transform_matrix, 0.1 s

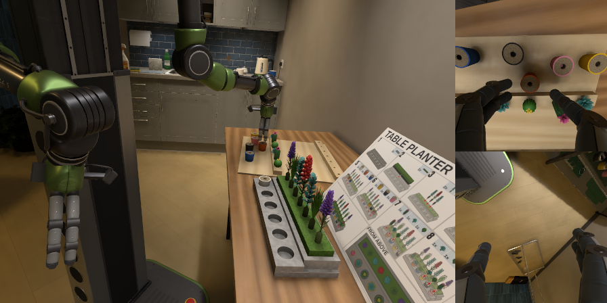R 137 -267 119, 7 -35 -93, 89 -40 22, 126, tips 0 -75 146, 12 74 147, -12 74 147. L 236 589 83, 0 0 -100, -23 97 0, 60, tips 0 39 145, 12 -38 146, -12 -38 146. Base. Camera 542 -451 453, -38 83 -40, 89 44 6
right matrix: 0.454 0.888 0.070 0.137 0.844 -0.404 -0.351 -0.267 -0.284 0.218 -0.934 0.119; gripper: 0.126; thumb: 0.000 -0.075 0.146; index: 0.012 0.074 0.147; middle: -0.012 0.074 0.147
left matrix: -0.973 -0.232 -0.003 0.236 -0.232 0.973 -0.002 0.589 0.003 -0.001 -1.000 0.083; gripper: 0.060; thumb: 0.000 0.039 0.145; index: 0.012 -0.038 0.146; middle: -0.012 -0.038 0.146
base: 0.000 0.000 0.000

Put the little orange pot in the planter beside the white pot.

right matrix: 0.454 0.888 0.069 0.137 0.845 -0.404 -0.351 -0.266 -0.284 0.218 -0.934 0.119
left matrix: -0.973 -0.232 -0.003 0.238 -0.232 0.973 -0.002 0.588 0.003 -0.001 -1.000 0.055; gripper: 0.051; thumb: 0.000 0.034 0.145; index: 0.012 -0.033 0.146; middle: -0.012 -0.034 0.146
